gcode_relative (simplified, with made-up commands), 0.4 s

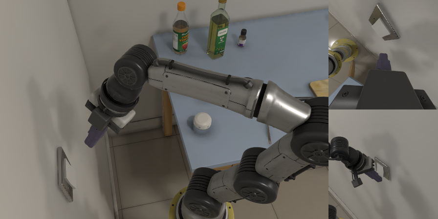R 232 -104 1168, 46 -8 -89, 62 -69 38, 0. Camera 152 288 1755, -12 -59 -80, -98 21 -1

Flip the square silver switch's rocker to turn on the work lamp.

G91 G1 X17.9 Y46.0 Z-36.5 A1.5 B-10.1 C-2.5 S0.3
